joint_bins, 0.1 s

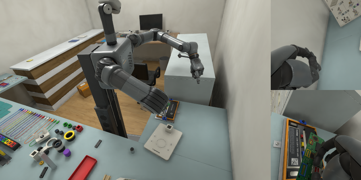R joints 72 41 -127 122 -9 -49 105, 327 16 103, 1 -1 -100, 69 73 0, 4, tips 17 32 108, 25 60 109, 6 45 64, -14 43 56. L joints 55 75 -59 115 96 -45 -22, 564 151 314, 8 -5 -100, -39 92 -7, 0, tips 35 -77 94, 30 -110 121, 6 -40 64, -13 -37 59. Torso joints 791. Base. Camera 418 -774 877, -27 77 -58, 96 24 -12

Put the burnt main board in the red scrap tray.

128 128 128 128 128 128 128 0 128 128 128 128 128 128 128 128 128 128 128 128 128 128 128 128 128 128 128 0 128 128 128 128 128 128 128 128 128 128 128 128 128 126 128 122
